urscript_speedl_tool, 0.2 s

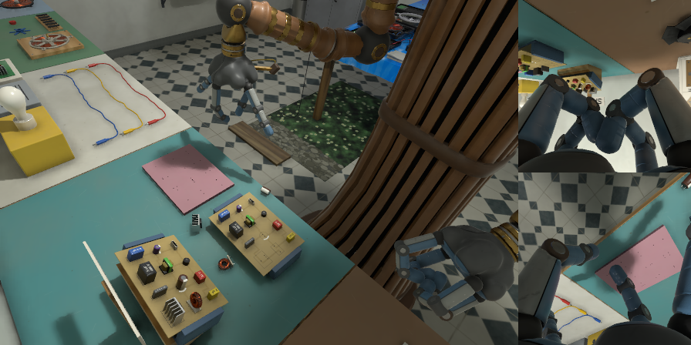R -47 498 742, -1 100 -1, -69 -2 -73, 28, tips 0 -24 179, 143 0 160, 0 24 179, -146 0 158. L 281 514 227, -76 63 -17, 59 54 -60, 0, tips 0 6 97, 6 -5 108, 0 -13 126, -9 4 120. Base. Camera 652, 4 70 71, 100 -6 0

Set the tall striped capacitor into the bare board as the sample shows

speedl(in_tool([0.096, 0.024, -0.001, -0.02, 0.00, 1.44]), a=5) # right
rq_move(218) # right
set_thumb([0.000, 0.000, 0.000]) # right
set_index([0.000, 0.000, 0.000]) # right
set_middle([0.000, 0.000, 0.000]) # right
set_ring([0.000, 0.000, 0.000]) # right
speedl(in_tool([0.000, 0.000, 0.000, 0.00, 0.00, 0.00]), a=5) # left
rq_move(255) # left
set_thumb([0.000, 0.000, 0.000]) # left
set_index([-0.003, 0.000, -0.008]) # left
set_middle([0.000, 0.005, -0.002]) # left
set_ring([-0.003, 0.000, 0.003]) # left
set_base([0.000, 0.000, 0.00])
